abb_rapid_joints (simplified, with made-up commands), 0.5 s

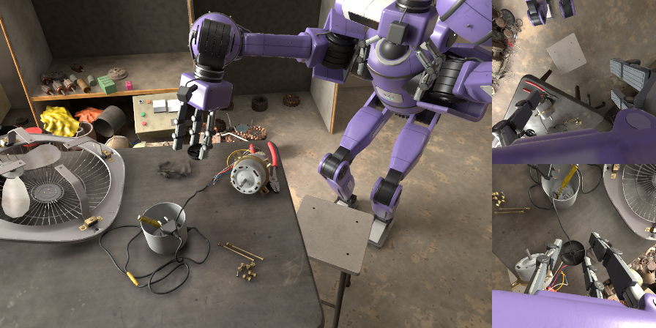R joints 134 70 -56 80 80 -102 -137, 794 -221 872, 33 -2 -94, -8 -100 0, 50. L joints 167 71 -69 106 -48 115 -97, 480 92 1006, 0 0 -100, 0 100 0, 128. Torso joints 109. Camera 1259 302 1433, -58 -46 -67, -62 78 0
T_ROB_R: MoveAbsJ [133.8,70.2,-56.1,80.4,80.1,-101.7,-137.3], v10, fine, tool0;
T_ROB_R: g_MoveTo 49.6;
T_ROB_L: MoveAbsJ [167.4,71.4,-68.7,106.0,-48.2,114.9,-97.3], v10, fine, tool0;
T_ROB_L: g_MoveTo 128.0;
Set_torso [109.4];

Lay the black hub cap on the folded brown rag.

T_ROB_R: MoveAbsJ [125.5,79.0,-55.0,84.7,79.0,-97.8,-132.6], v200, fine, tool0;
T_ROB_R: g_MoveTo 42.6;
T_ROB_L: MoveAbsJ [167.3,71.5,-68.7,106.1,-48.3,114.9,-97.3], v10, fine, tool0;
